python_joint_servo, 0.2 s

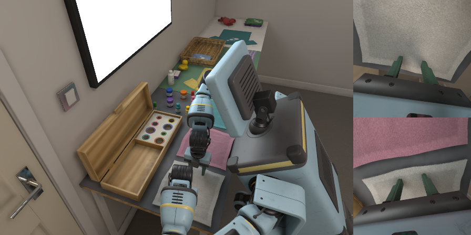R joints 146 4 -103 111 -75 73 12, 370 47 16, -1 -1 -100, -100 0 1, 49. L joints 127 61 -86 138 94 -93 -13, 374 237 19, 0 0 -100, -100 -1 0, 49. Torso joints 257. Base. Camera 207 698 899, 28 -71 -64, -93 -36 -2
right.servo_j([2.547, 0.070, -1.803, 1.937, -1.302, 1.268, 0.213])
right.gripper.move(0.049)
left.servo_j([2.215, 1.069, -1.495, 2.410, 1.638, -1.623, -0.223])
left.gripper.move(0.049)
torso.move(0.257)
base.move(0.000, 0.000, 0.000)

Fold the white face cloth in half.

right.servo_j([2.547, 0.070, -1.805, 1.938, -1.304, 1.267, 0.214])
left.servo_j([2.208, 1.069, -1.493, 2.410, 1.632, -1.623, -0.222])
